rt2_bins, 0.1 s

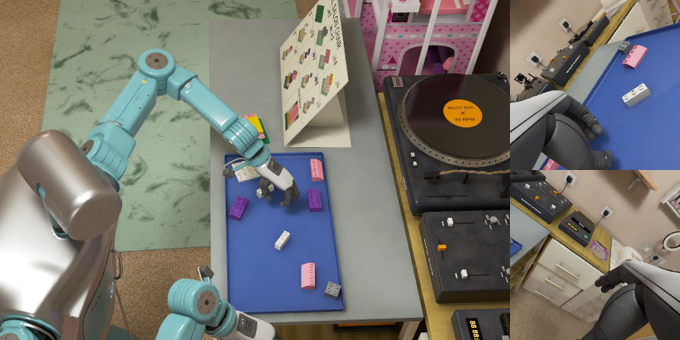R 533 -131 249, 0 0 -100, 100 0 0, 96, tips 15 -12 123, 21 106 124, 4 106 125. L 503 378 53, 1 1 -100, -99 17 -1, 26, tips 16 -25 124, 21 -65 125, 4 -67 125. Base. Camera 614 -685 1500, -10 62 -78, 98 18 2

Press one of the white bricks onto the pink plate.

0 128 128 128 128 128 128 0 128 128 128 128 128 128 128 128 128 133 111 127 128 129 118 178 128 127 128 128 128 128 128 128 128 128 128 128
